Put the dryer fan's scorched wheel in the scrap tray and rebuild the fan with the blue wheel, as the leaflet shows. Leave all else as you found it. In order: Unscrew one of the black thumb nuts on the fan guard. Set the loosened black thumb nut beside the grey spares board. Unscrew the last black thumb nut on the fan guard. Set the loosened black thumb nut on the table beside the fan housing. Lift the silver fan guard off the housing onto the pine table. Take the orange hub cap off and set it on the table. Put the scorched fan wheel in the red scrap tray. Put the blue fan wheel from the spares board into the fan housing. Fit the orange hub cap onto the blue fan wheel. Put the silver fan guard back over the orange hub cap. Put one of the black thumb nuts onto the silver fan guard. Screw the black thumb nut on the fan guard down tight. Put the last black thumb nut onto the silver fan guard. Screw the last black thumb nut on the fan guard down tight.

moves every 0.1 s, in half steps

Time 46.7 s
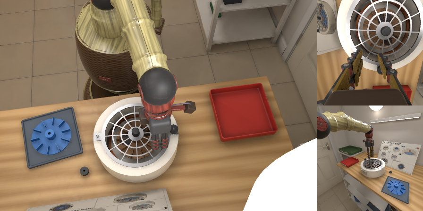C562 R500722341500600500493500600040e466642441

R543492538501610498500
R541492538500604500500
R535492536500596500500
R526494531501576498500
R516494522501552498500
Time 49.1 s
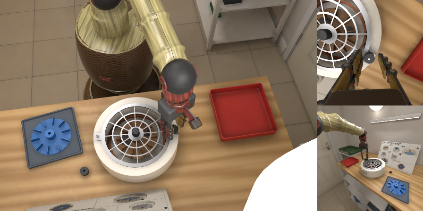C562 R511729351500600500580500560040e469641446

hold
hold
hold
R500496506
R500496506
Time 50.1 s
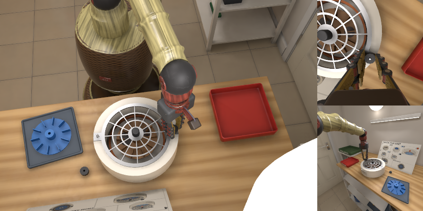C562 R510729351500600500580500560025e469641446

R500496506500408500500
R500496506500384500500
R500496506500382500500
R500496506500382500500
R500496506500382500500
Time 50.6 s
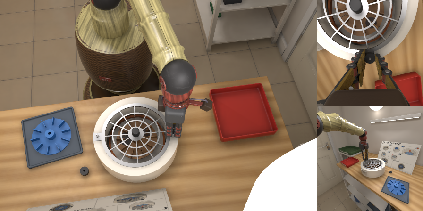C562 R510729351500600500500500600025e469641446

R500496506500382500500
R500496506500382500500
R502496507500382500500
R502496507502382501500
R502496507502382501500
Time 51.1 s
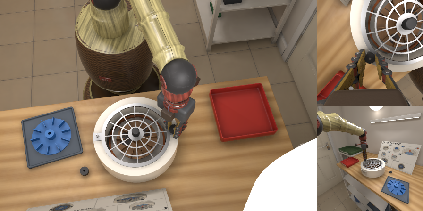C562 R510729351500600499413500550025e469641446

R502496507502382501500
R502496507502382501500
R502496507502382501500
R502496507502382501500
R502496507500382500500
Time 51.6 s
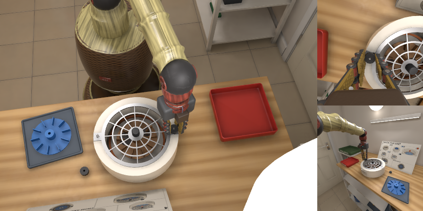C562 R510729351500600500413499450024e469641446

R502496507500382500500
R502496507500382500500
R502496507500382500500
R502496507500382500500
R502496507500382500500
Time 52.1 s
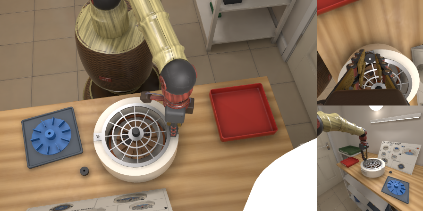C562 R510729351500600500500500400024e469641446

R502496507500382500500
R500496506500382500500
R500496506500390500511
R500496506500430500500
R500496506500472500500
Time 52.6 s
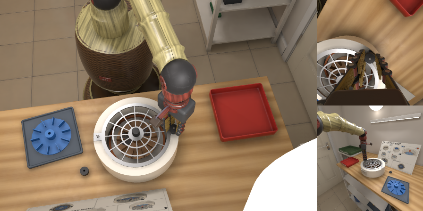C562 R510728351500600500579500439025e469641446

hold
hold
hold
R498496501500508500500
R499496504500546500500
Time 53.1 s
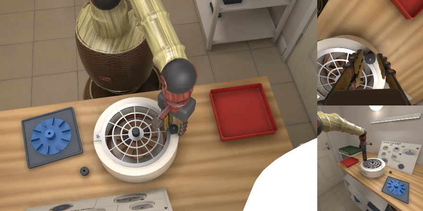C562 R511728351500600500580500440036e469641446

R499496504500588500500
R499496502500610500500
R498496501500616500500
R498496501500616500500
R499496504500616500500
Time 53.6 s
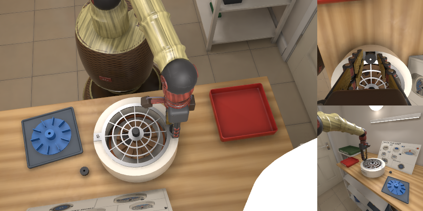C562 R511728351499600500500500400036e470641446

R499496504500616500500
R499498504500616500500
R498498501501616498500
R498496501501616498500
R498496501500616500500
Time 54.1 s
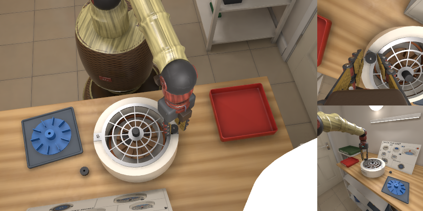C562 R511729351500600501414500450036e469641446

R499496504500616500500
R501496504500616500500
R499494504500616500500
R499496502500616500500
R498496501500616500500
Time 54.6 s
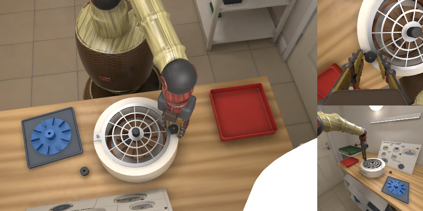C562 R511728351500600501413500550036e470641446

R498496501500616500500
R499496504500616500500
R499496504500616500500
R499496504498616499500
R498496501498616499500
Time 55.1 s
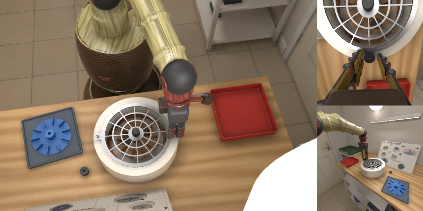C562 R511728351500600500499500600036e469641446

R499496504500616500500
R499498502501614498500
R499498502501606498483
R497496503500570500500
R497494503500530500500
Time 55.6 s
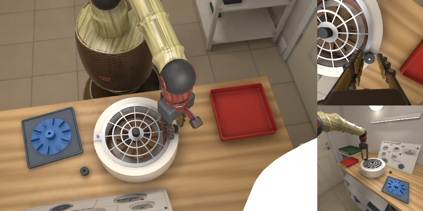C562 R511729351500600500579500562036e469641446

hold
hold
hold
hold
hold
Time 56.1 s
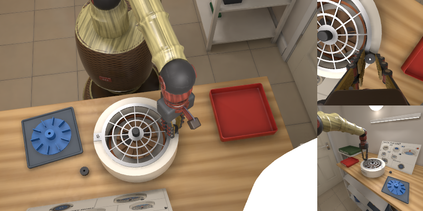C562 R510728351500600500580500559025e469641446

R501496504500500500492
hold
hold
R501496504500454500500
R501496504500408500500
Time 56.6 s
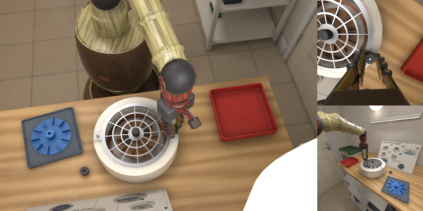C562 R510728351500600500574500568024e469641446

R501496504498384499500
R501496504498382499500
R501496504500382500500
R503496505500382500500
R503496505500382500500
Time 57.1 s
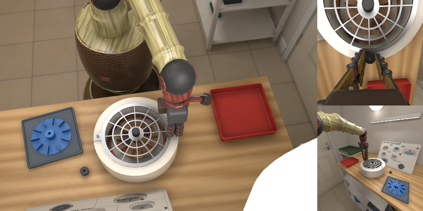C562 R510728351500600500479500598024e469641446

R503496505500382500500
R503496505500382500500
R502496507500382500500
R502496507501382498500
R502496507501382498500
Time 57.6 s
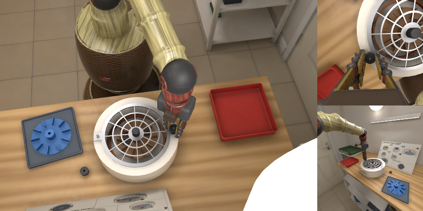C562 R510728351499600500405499531024e470641446

R500496506500382500500
R500496506500382500500
R500496506502382501500
R500496506502382501500
R500496506500382500500
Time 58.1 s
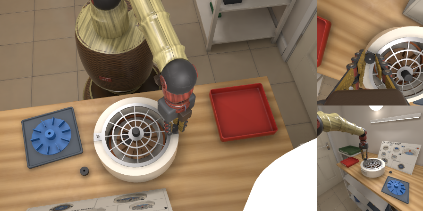C562 R511728351500600500425500434024e469641446

R500496506500382500500
R500496506500382500500
R498496506499382502500
R498496506499382502500
R498496506500382500500
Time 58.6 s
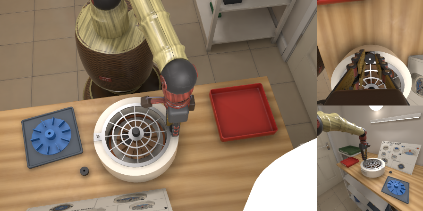C562 R511728351500600500520500402024e469641446

R498496506500382500500
R499496504500390500511
R499496504500428500500
R499496504500470500500
hold
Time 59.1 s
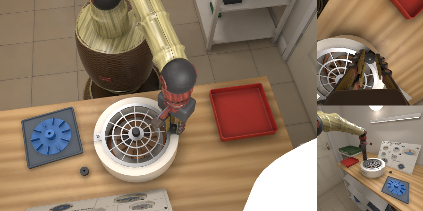C562 R511728351500600500581500441024e469641446

hold
hold
hold
hold
R498498501500508500500
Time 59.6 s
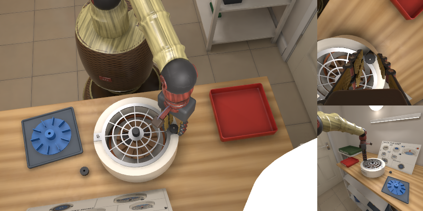C562 R511728351500600500581500441036e469641446

R499496504500546500500
R499496504500588500500
R499496504500612500500
R498496501500616500500
R498496501500616500500
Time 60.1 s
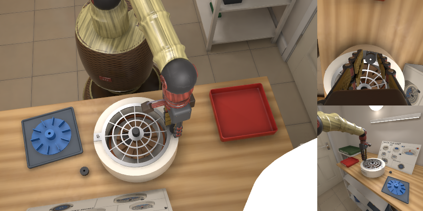C562 R511728351500600500521500402035e469641446

R499496502500616500500
R499498504500616500500
R499496504500616500500
R497496503500616500500
R498496501500616500500
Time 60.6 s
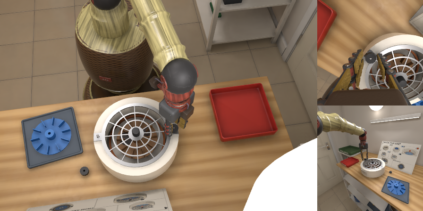C562 R511728351500600500426500433035e470641446

R499496502500616500500
R499496502500616500500
R499496504500616500500
R497496503501616498500
R497496503501616498500
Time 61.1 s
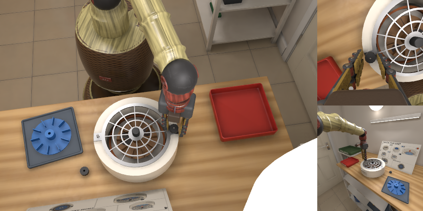C562 R511728351500600501405500530035e470641446

R499496502500616500500
R499496502500616500500
R499496502500616500500
R497496503500616500500
R499496504500616500500
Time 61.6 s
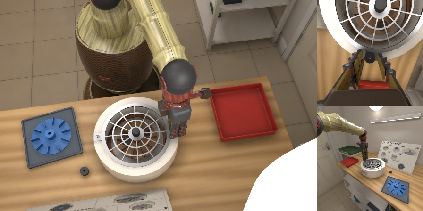C562 R511728351500600501479499598035e469641446

R499496504500616500500
R499496504500616500500
R499496502500614500500
R499496502500606500483
R499498502500570500500
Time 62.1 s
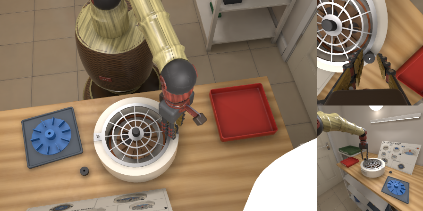C562 R511728351500600501572499570035e469641446

R497498503498530499500
hold
hold
hold
hold
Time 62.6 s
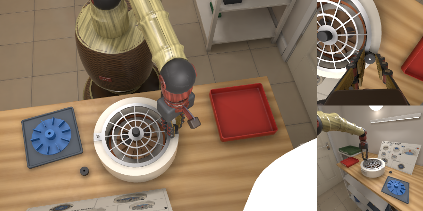C562 R510728351500600500580500559026e469640446

hold
R499496502500500500491
hold
hold
R499496502500454500500
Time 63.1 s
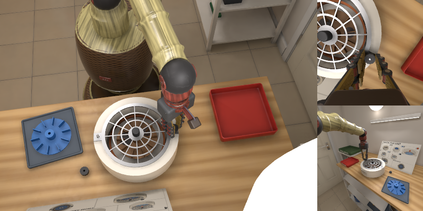C562 R510728351500600500580500559025e469641446

R499496502500406500500
R501496502500384500500
R501496502500384500500
R501496502498384499500
R501496502499384498500
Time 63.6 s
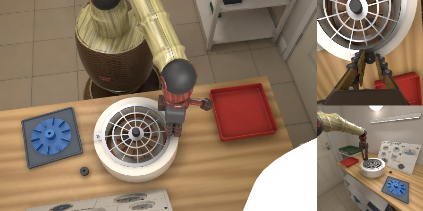C562 R510728351499600500500500600025e470641446

R501496502501382498500
R501496502500382500500
R501496504500384500500
R503496505500384500500
R503496505501382498500
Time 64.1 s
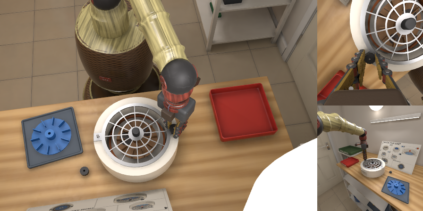C562 R510728351499600500413500550025e470641446

R503496505501382498500
R503496505500384500500
R501496504500384500500
R500496506500382500500
R500496506500382500500
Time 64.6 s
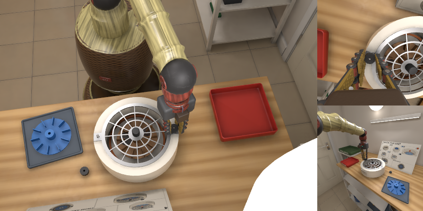C562 R510728351500600500414500450025e469641446

R500496506500384500500
R500496506500384500500
R500496506499384502500
R500496506499382502500
R500496506499382502500
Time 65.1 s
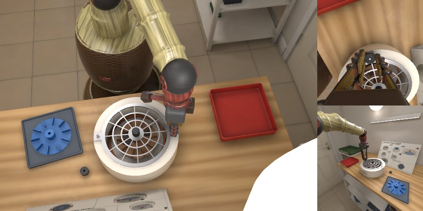C562 R511728351500600500500500400025e469641446

R498496506500384500500
R498496506500384500500
R498496506500390500511
R498496506500428500500
hold
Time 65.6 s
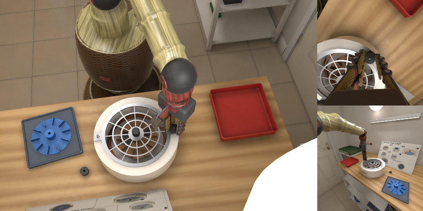C562 R511728351500600500580500440025e469641446

hold
hold
hold
R498496501500508500500
R498496501500546500500
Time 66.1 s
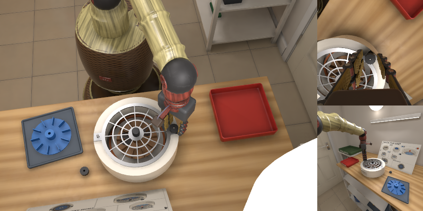C562 R511728351500600500580500440036e469641446

R499496502500588500500
R499496502500612500500
R499496502500616500500
R497496503500616500500
R497496503500616500500
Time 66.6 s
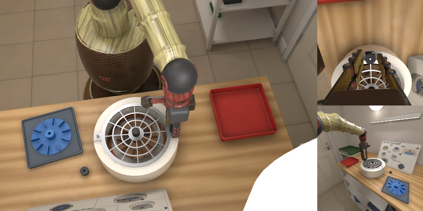C562 R511728351499600500500500400036e470641446

R499496504500616500500
R499496502500616500500
R499498502500616500500
R498496501500616500500
R497496503500616500500
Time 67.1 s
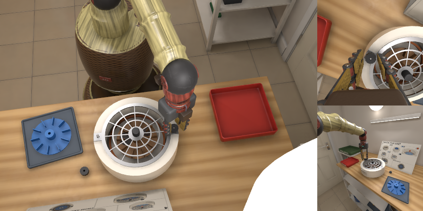C562 R511728351499600501413500450036e470641446

R499496504498616499500
R499496504498616499500
R499496504501616498500
R498496501501616498500
R498496501500616500500
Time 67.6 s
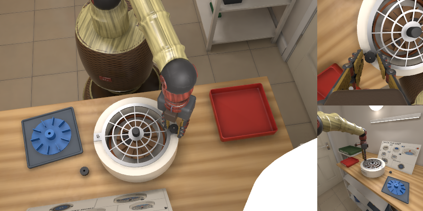C562 R511728351500600500413500550036e469641446

R499496502500616500500
R501496504500616500500
R499496504500616500500
R497496503500616500500
R498496501501616498500
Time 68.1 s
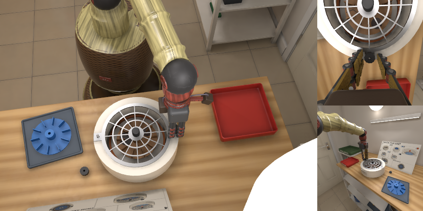C562 R511728351500600501500499600036e470641446

R499496502498616499500
R499496502500614500500
R499496504500606500483
R497498503500570500500
R499498504500530500500
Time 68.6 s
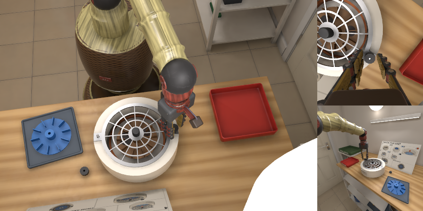C562 R511728351500600500579500562035e469641446

hold
R499496502
hold
hold
R501494504498498499491
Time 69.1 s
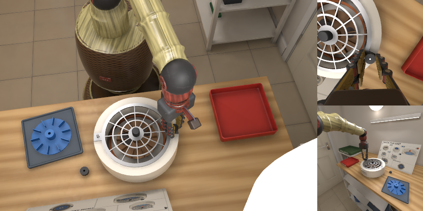C562 R510728351500600500581500559025e469641446

hold
hold
R501494504500454500500
R501494504500408500500
R501494504500384500500
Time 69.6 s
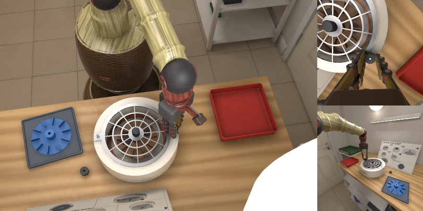C562 R510728351500600500559500581025e469641446

R501494504500382500500
R501494504500382500500
R501494504500382500500
R501494504500382500500
R501494504500380500500
